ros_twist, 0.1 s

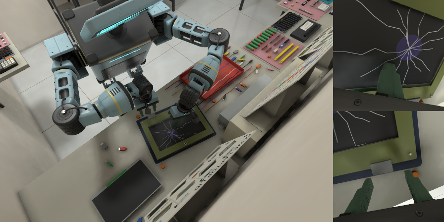R 400 -21 57, 1 0 -100, -9 -100 0, 59. L 519 68 29, -3 -34 -94, -8 -93 35, 0. Base. Camera 899 -174 907, -45 24 -86, 52 86 -4

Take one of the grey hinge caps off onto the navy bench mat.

right_twist: {linear: {x: 0.006, y: 0.013, z: -0.052}, angular: {x: 0.05, y: 0.04, z: 0.00}}
right_gripper: {position: 0.059}
left_twist: {linear: {x: 0.000, y: 0.000, z: 0.000}, angular: {x: 0.00, y: 0.00, z: 0.00}}
left_gripper: {position: 0.000}
cmd_vel: {linear: {x: 0.000, y: 0.000}, angular: {z: 0.00}}
